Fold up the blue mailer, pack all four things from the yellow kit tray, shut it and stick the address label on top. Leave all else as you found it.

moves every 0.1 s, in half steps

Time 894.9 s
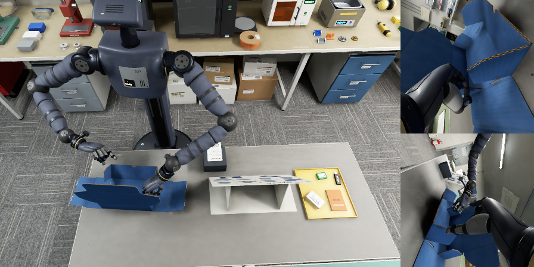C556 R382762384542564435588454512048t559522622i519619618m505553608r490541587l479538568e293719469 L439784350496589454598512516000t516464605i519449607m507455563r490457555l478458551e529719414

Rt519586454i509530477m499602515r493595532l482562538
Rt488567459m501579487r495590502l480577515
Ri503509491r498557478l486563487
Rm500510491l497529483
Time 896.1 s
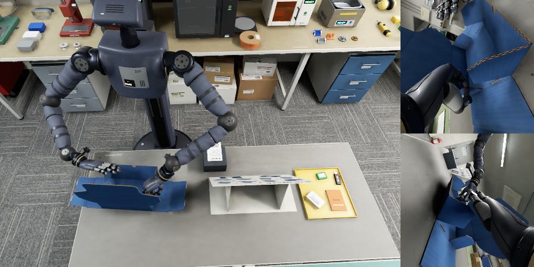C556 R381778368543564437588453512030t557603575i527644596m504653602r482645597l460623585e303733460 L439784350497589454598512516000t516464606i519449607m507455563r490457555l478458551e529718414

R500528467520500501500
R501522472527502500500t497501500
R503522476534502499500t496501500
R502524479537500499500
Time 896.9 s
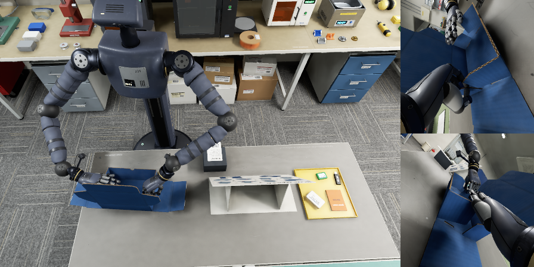C556 R381786361545584471586450490028t552605574i527644596m504653602r482645597l460623585e309731441 L439784350497589454598512516000t516464606i519449607m507455563r490457555l478458551e529719414

R505530485536500498500t503499501e525496456 Lt509482489i503513493
R506530489532500493500t503499501
R507528493527500489500
R507524496522500488500t504498501
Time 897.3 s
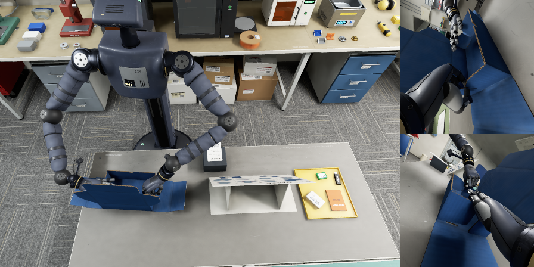C556 R383791359551586494583449477029t555604574i527644596m504653602r482645597l460623585e315731433 L439784350496589454598512516000t516464606i519449607m507455563r490457555l478458551e529719414

R504524502516500494500
R504522504510500499500t504498501
R505522506t505498501
R505522506501500501500
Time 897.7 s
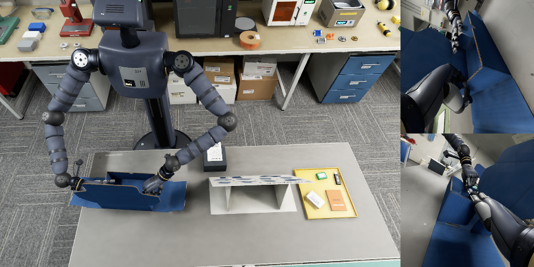C556 R384792359553585499582449473029t555604574i527644596m504653602r482645597l460623585e318732431 L439784350496589454598512516000t516464606i519449607m507455563r490457555l478458551e529719414

hold
Rt504498501
Rt503498502
Rt503498502
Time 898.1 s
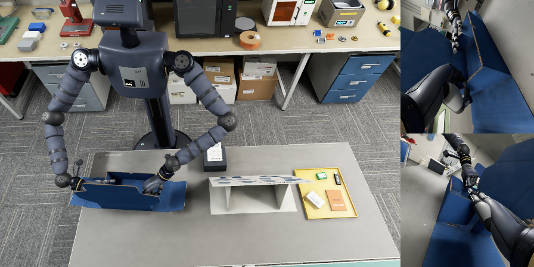C556 R384792359552585500582450473029t556604574i527644596m504653602r482645597l460623585e318732431 L439784350496589454598512516000t516464606i519449607m507455563r490457555l478458551e529719414

hold
Rt504497502
Rt503498502 Lt507484490i502511494
Rt504497502 L510510493504498499500t504493497i501505498
L513502491t500501500i500500501
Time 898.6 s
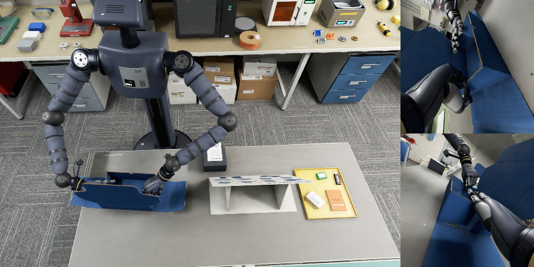C556 R384792359552585499582449473029t556604575i527644596m504653602r482645597l460623585e318732431 L440784350497589455598512517000t517464606i520449607m507455563r490457555l478458551e529718413

Rt503498501 L512496489t500502500i500498500
Rl499499501 L508494490t499504501i499497500
Lt500504500i499496499
L497498497t500509501i498487500m500501504r500501504l500501503
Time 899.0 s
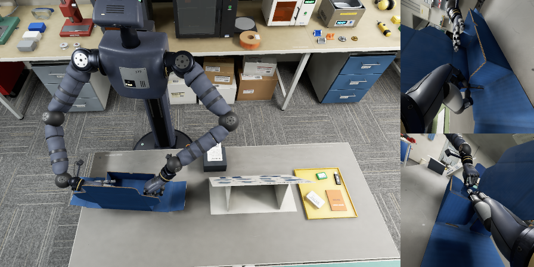C556 R384792359552585499582450474029t556604575i527644596m504653602r482645597l460623585e318732431 L442783349497590456598512517003t516468606i519445607m507455563r490457555l478458551e530717413

L497472500t500513501i498482500m500502507
Rl500499502 L499440499t500508499m499501509r500502507l501502506
L511426501507492502500t500505500r500501504l501501503e521462500
L527430506515480505500m500499505e529462509
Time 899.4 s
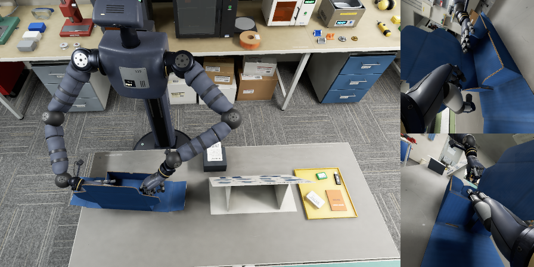C556 R384792359552585499582450474030t556604575i527644596m504653602r482645597l460623585e318732431 L443770349498591458597512522021t516478606i517428607m506457572r490459562l478460556e533712413

Rl500499501 L543452512522466510500r500500502l500500502
L556476514528456510500m500500502
Rt502499500 L563490516532452512500r500500502
L563492516532452512500r500500502l500500502
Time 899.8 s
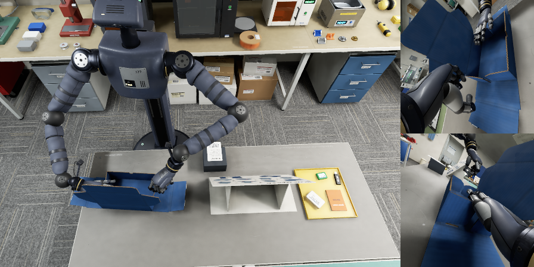C556 R384792359552585499582450474029t555604574i527644596m504653602r482645597l460623585e318732431 L455765354501598478583512554022t516479607i517428607m506457574r490459564l478460558e540708419

L563492519532452512500
Rt503498501 L563492516532450512500r500500502l501500501
Rl501499501 L564496515529450511500
L564502515526448511500
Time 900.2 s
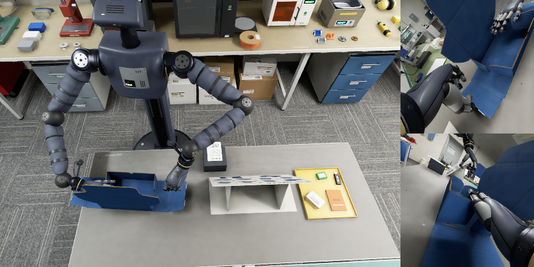C556 R384792359552585499582450474029t555604574i527644596m504653602r482645597l460623585e318732431 L469764358496600500557503582022t516479607i517428607m506457574r490459566l479460559e546705427

Rt502498502 L562512512519446509500
Rl500499501 L559522506514444506500l500501500
L556532503507442502500
L552538501503442500500e506506519
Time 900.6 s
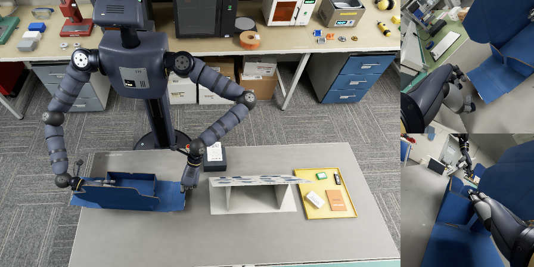C556 R384792359552585499582450473029t554604574i527644596m504653602r482645597l461623585e318732431 L482769360490599505518497598022t516479607i517428607m506457574r490460566l479461559e550705434

L534528499500460500500e504502510
Rl499500501
hold
hold
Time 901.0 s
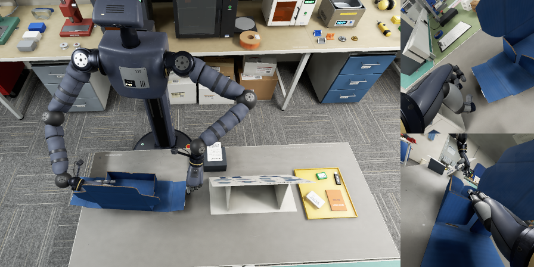C556 R384792359552585499582450474029t554604575i527644596m504653602r482645597l460624585e318732431 L485771360490599504506497600022t516479607i517428607m506457574r490460566l478461559e551705435

Rt503499501l499499501 L499502499
hold
Rt504498501 Li500499501
Rt505498501l500499500 Lt501503506i498494509
